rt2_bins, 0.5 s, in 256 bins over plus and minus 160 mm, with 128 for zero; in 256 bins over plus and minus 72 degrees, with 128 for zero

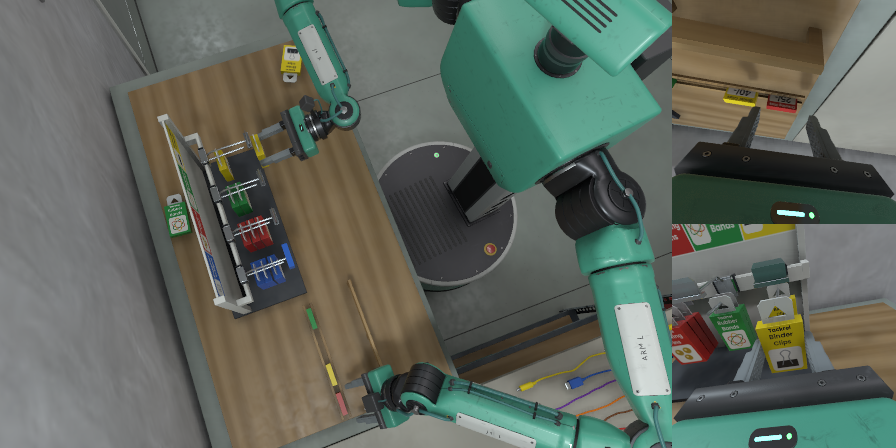R 553 -204 1012, 98 -9 -20, -10 -100 0, 51. L 601 388 951, 58 -6 -81, 10 99 0, 62. Base. Camera 596 251 2051, -11 -21 -97, -90 44 1

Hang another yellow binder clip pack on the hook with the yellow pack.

0 135 127 128 128 128 128 146 130 127 125 128 128 128 126 128 128 128
